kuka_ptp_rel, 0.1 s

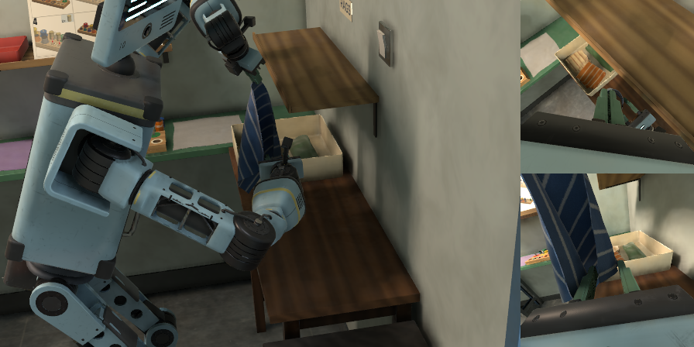R joints 81 21 -82 92 -44 19 -79, 461 143 162, 2 99 -12, 100 -2 1, 37. L joints 154 28 -102 119 -81 107 117, 427 178 384, 38 47 -80, 61 -77 -17, 2. Torso joints 433. Base. Camera 252 -1578 994, 8 89 -45, 99 -13 -8

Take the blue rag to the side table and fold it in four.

R: PTP_REL {A1 1.34, A2 0.72, A3 -2.90, A4 2.30, A5 -0.55, A6 -6.15, A7 2.07}
R: GRIP(30.6)
L: PTP_REL {A1 -0.03, A2 0.06, A3 -0.03, A4 -0.02, A5 -0.06, A6 -0.03, A7 -0.07}
L: GRIP(1.8)
